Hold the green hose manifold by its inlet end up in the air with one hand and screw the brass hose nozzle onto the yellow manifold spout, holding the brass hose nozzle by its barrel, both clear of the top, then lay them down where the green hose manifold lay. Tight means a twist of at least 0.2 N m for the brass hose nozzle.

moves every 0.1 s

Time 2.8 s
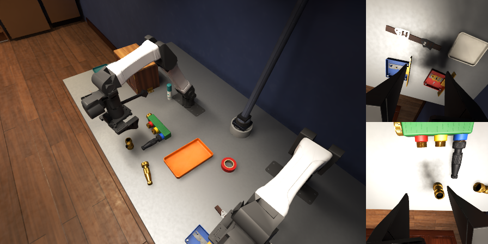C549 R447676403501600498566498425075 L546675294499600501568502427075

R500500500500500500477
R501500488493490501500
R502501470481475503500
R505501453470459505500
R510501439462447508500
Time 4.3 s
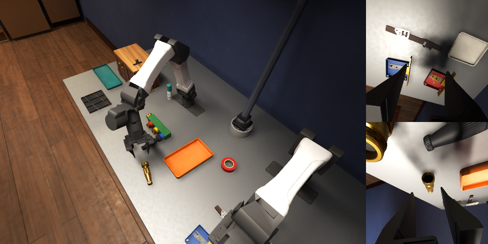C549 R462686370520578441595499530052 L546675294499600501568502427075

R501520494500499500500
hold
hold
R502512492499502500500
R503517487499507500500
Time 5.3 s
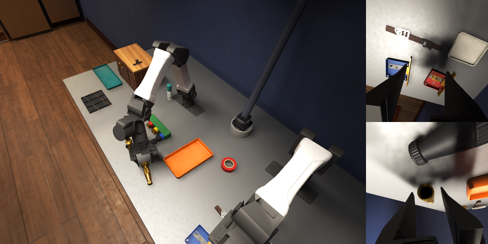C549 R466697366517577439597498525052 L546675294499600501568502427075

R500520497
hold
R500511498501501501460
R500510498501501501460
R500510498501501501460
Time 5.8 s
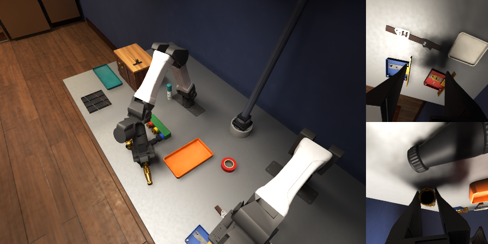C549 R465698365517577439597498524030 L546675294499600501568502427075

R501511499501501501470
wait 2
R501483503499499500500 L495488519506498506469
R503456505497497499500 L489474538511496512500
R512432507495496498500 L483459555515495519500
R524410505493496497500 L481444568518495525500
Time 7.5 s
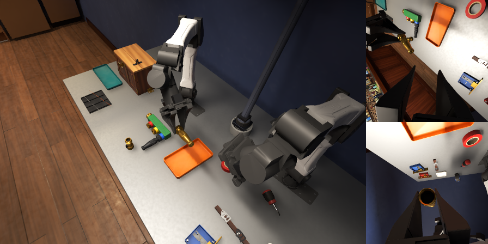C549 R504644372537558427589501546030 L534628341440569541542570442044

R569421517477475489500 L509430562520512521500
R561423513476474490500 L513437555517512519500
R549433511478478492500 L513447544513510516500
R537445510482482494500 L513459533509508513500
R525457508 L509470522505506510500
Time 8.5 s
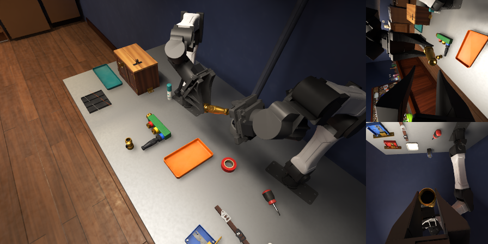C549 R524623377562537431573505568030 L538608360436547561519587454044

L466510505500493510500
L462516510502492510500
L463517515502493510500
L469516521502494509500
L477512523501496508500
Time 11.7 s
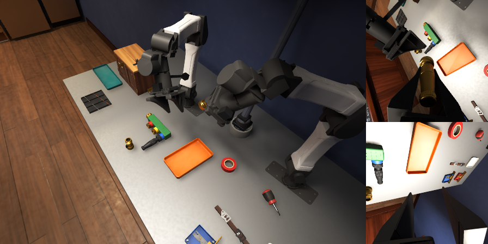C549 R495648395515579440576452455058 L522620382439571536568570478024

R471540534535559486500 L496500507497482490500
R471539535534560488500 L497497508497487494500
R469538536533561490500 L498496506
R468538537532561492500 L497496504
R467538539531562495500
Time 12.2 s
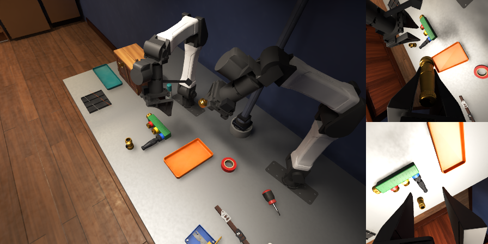C549 R485659404496594466524468409058 L522620385441577526576563485024

R468538541530562498500
R468537544530562501500
R468536547529562504500
R466534549528561507500
R465533550527559510500
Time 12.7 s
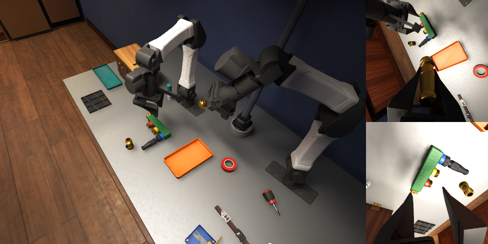C549 R474671416485599501460495409058 L522620385442578524577562486024

R465534546523552513500
R465539538518543514500
R472542531514530511500
R482542524510517506500
R489535515506507504500
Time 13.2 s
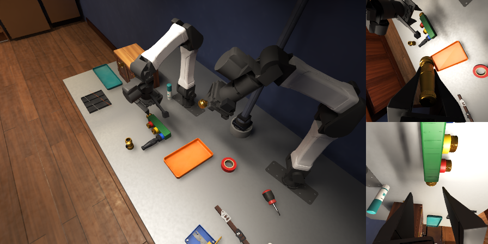C549 R465683429484594530423507436058 L522620385442578524577562486024

R492524508
R493514503501501503500
hold
hold
R487513494494507504500
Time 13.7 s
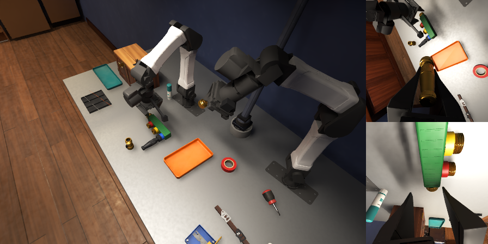C549 R465688430483594531422507437058 L522620385442578524577562486024

R483521488488513506500
R483532489487515505500
R487538492489513503500
R493535496493508501500
R498530500497503499460
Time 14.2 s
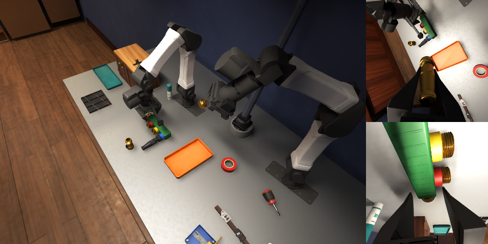C549 R462697430484595526416500446058 L522620385442578524577562486024

R500520500498501498460
R499513499498500499460
R499509498498500499463
R499509498
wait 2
R502483493497499499500 L497496502
R505458486494497500500 L496497502
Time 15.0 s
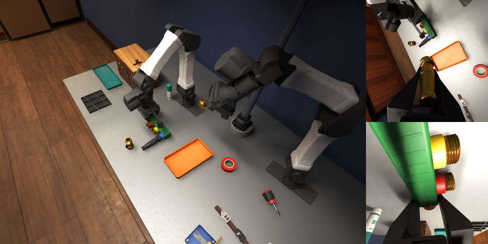C549 R462699430484595526416501446036 L522620385442578524577562486024

R505439466484487503500 L496498502
R503427444472477508500
R505433428462467512500
R511449423459460514500
R514460425460456516500
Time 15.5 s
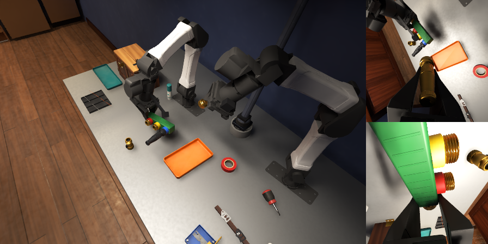C549 R463680415472596495433476430036 L522620385442578524577562486024

R514461427460455520500
R517457431461455523500
R520448435461455525500
R522441439461455528500
R526437444462456530500
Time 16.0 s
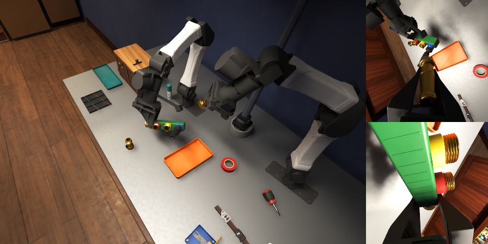C549 R470671397466579449477441423036 L522620385442578524577562486024

R531436451463456532500 L496497503501500501500
R536435458464457533500 L494495504502501502500
R539435465465458535500 L484489507504504506500
R541435472465460536500 L473486510507507510500
R541438479467463535500 L473500510508508512500
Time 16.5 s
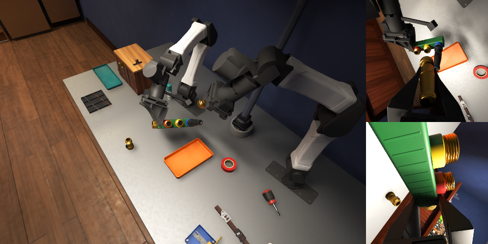C549 R481656387475548416530421446036 L520621386442577526577562486024

R540442484469466533500 L478518508508507513500
R535450490473472528500 L490536504506505508500
R530459493477478522500 L503542501504503503500
R522468496 L504517501
L499493502504502510500
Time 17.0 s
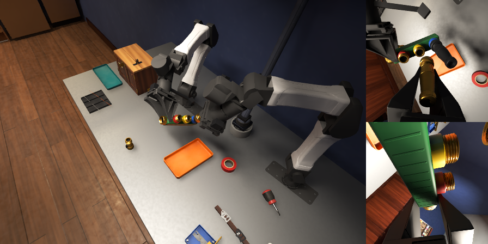C549 R490647385489526404559424473036 L520640386447579529580559485024

R512478497489492507500 L496479502
hold
R509481497 L495480502
L490483503503500513500
L483484505503498518500
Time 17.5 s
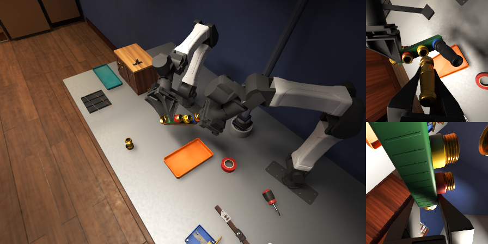C549 R491646385490524403561425475036 L518638386443576530576563486024

L481486508505497522500
L482488510505497523500
L482493510
L484498511504499514500
L485499509503499510500
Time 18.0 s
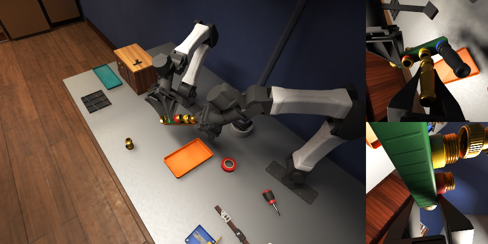C549 R491646385490524403561425475036 L515644389434569531569572487024

L487499507502499506500
L489498506
hold
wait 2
L496491504502498505500
L499484504502497508500
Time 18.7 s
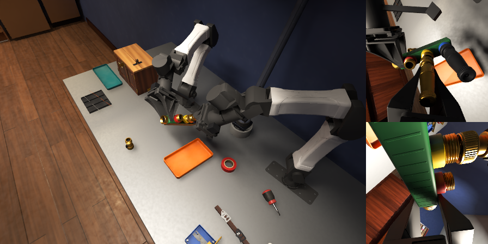C549 R491646385490524403561425475036 L514643389432567531567573488024

L501482505
L502482505
L502480504503498509500
hold
hold
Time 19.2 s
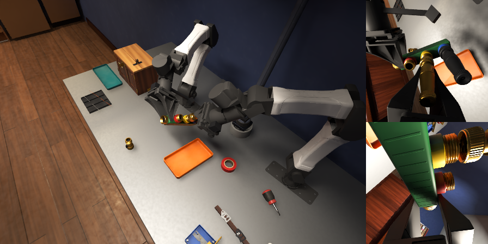C549 R491646385490524403561425475036 L515643390431566530566575488024

hold
L496491506503501504500
L494496509504502503500
L492499509503501502500
L489500508
L488502507502500503500
L488502507501500503500
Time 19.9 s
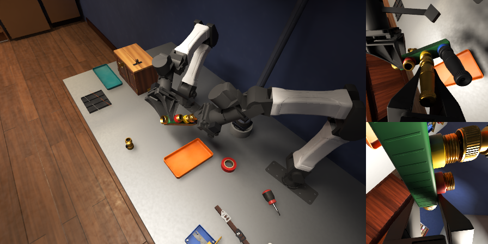C549 R491646385490524403561425475036 L514644390431566530566574488024

L490501506500501504500
L491503505496503505500
L494505503487512507500
L496505501475521511500
L497505500465531515500
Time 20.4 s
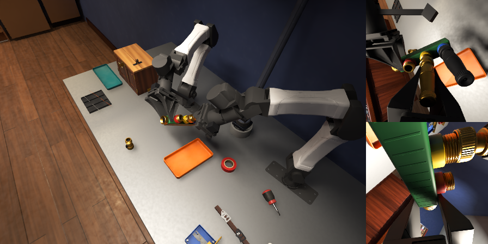C549 R491647385491525404562426475036 L514646391431566530563575480024

L496502498456539518500
L496501498450544521500
L496500497446548522500
L496500498443551523500
L495499498441552524500
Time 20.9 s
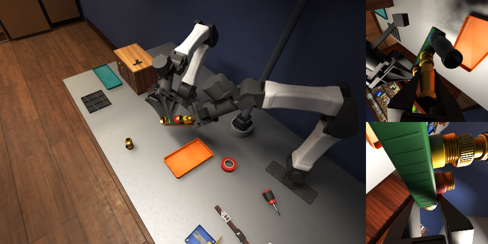C549 R491647385491525404563426475036 L513645391430565529525560424024

L494497497441552524500
L494496498443550524500
L492494499447546524500
L491492501453540524500
L493488502463532521500
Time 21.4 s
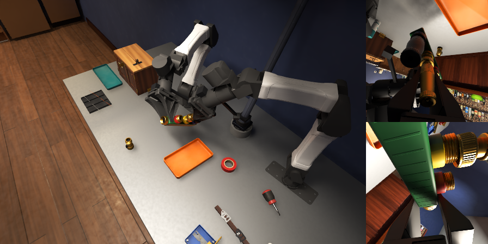C549 R491647385491525404563426475036 L513645392429564530466506406024

L496484502473525518500
L497484502483516515500
hold
hold
L497485501501500509500
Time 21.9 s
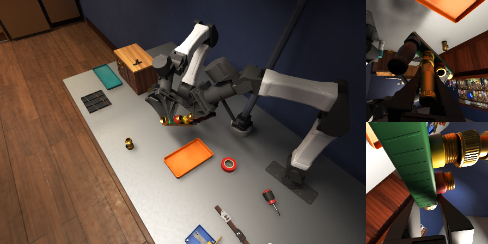C549 R491647385491525404563426475036 L513645393429564530447481417024

L496485501506497509500
L496487501507497508500
L496490500506498507500
L494497501504499504500
L491504503504499502500
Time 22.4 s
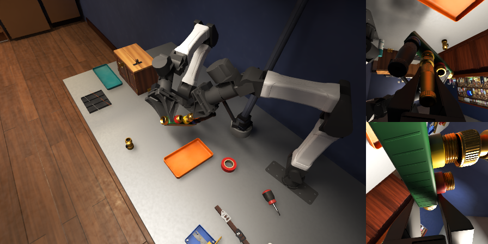C549 R491647385491525404563426475036 L513645392428562531449482416024

L490504506507497500500
L490502508512493498500
L493502509521485493500
L496503510530477487500
L500500509542468482500
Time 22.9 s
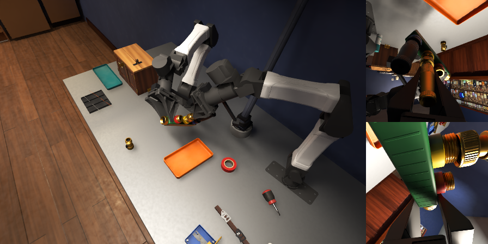C549 R491647385491525404563427475036 L513645392427562530456492410024

L502495509553460478500
L499488511562454477500
L495484512568451476500
L494483510571448476500
L493481509571448477500
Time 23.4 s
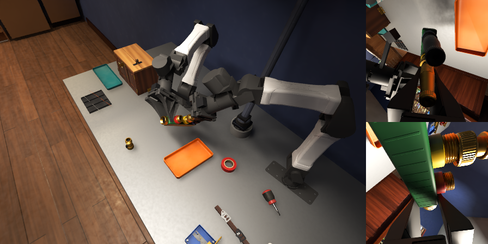C549 R491647385491525404564427475036 L513646391428564529510550414024

L492479508569450479500
L493478505563454482500
L493482502552460485500
L494487500541467489500
L493488501529477494500
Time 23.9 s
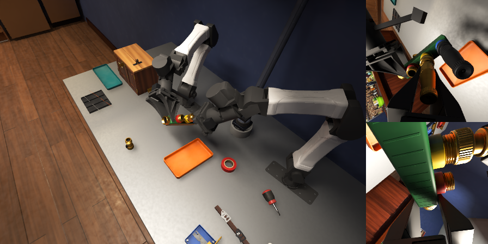C549 R492647385494524403564426477036 L514646392429563532555577468024

L493488500
hold
hold
L495496498493505504500
L497502497475517509500
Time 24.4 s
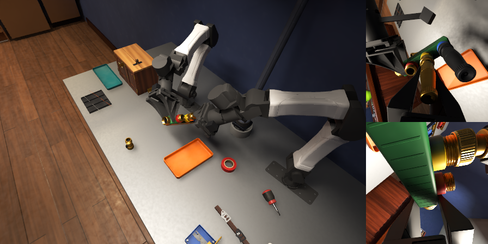C549 R492647386494525403563426477036 L514646392429563532560578480024

L497504496462528513500
L497503496453536517500
L496503494449539519500
L496502493446541520500
L495501493444542521500
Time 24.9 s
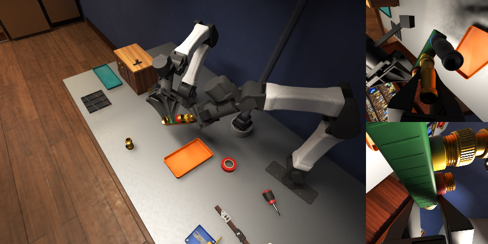C549 R492647385494524403564426477036 L513646393430564531531567432024

L494499493443543521500
L494498494444542521500
L493496494446541520500
L493496496450538520500
L493495498455534518500
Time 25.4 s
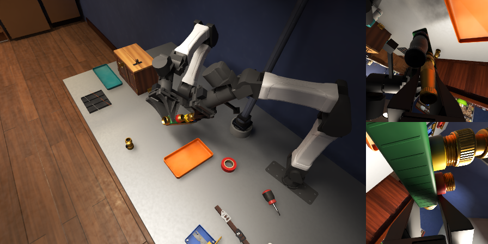C549 R492647385494524403564426477036 L513645394429564528479519404024

L494496501464527516500
L494497503473521514500
L494498503
L493498503488508508500
hold
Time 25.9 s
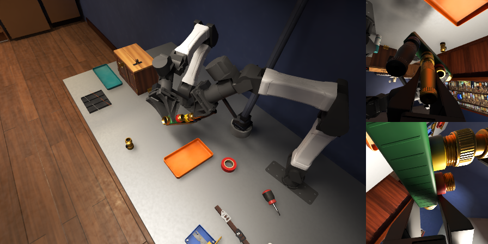C549 R492647385494524403564426478036 L513645394428564527455488411024

hold
L498495506517488497513
L502492509537475490500
L502489510556461482500
L502487509567452478500
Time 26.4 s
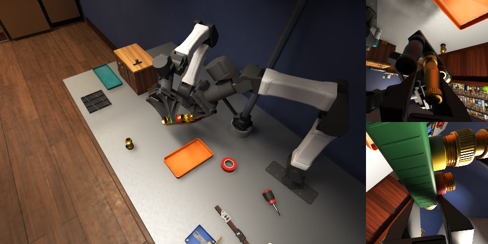C549 R492647385494524403564427478036 L513645395428563528467504406037

L502486507573446476500
L502485507576444475500
L501484506576443475500
L498483504575443476500
L498484503569445479500
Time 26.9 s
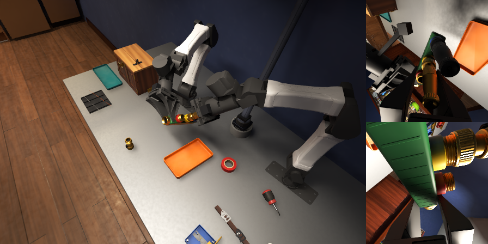C549 R492647385494524403564427478036 L514645394427562529534569437037

L499487502560451482500
L501490501543465488500
L501494499523481495485
L501501497497502502500
L501509495474521507500
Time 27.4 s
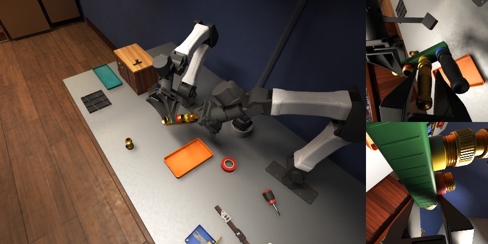C549 R492647385494524403564427478036 L515646395427562529562578488037

L502511493455537514500
L500510492441548519500
L500511490432555522500
L499510488427559524495
L497507487425560526500
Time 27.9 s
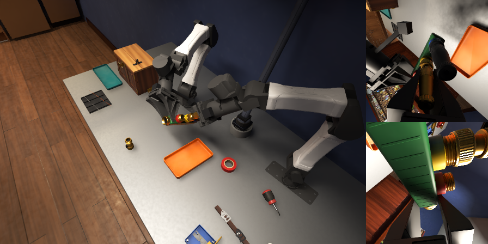C549 R492647385493524403564426478036 L515647394427562529525564427024

L495505488426559526500
L494502490430556525500
L494501493437550523500
L495503497453537516500
L497506500469524510500
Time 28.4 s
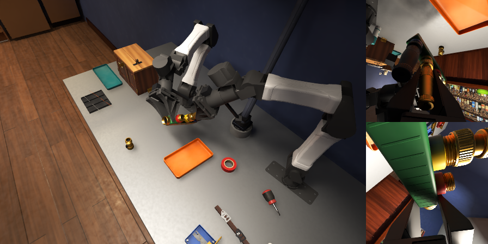C549 R492647385493524403564426478036 L515647393427562529462498408024

L497507501
L498507502
hold
hold
L500503507514489492513
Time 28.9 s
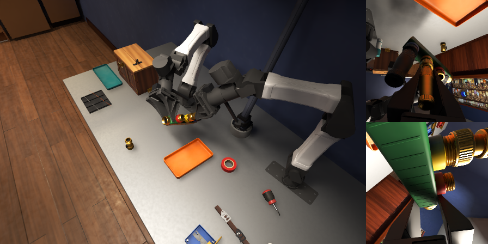C549 R492647385493524403564427478036 L515647393427562529453484413024

L501500512532475486500
L501492514551461480500
L500483514564452478500
L497479510571446476500
L497477509575443475500
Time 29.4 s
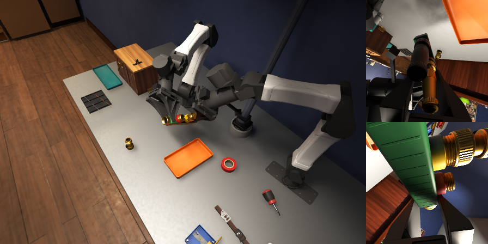C549 R492647385494524403564427478036 L515647395428563529489531405037

L497477506577441475500
L498479504577441474500
L497482502573444475500
L497486501565450478500
L500491501546465485500
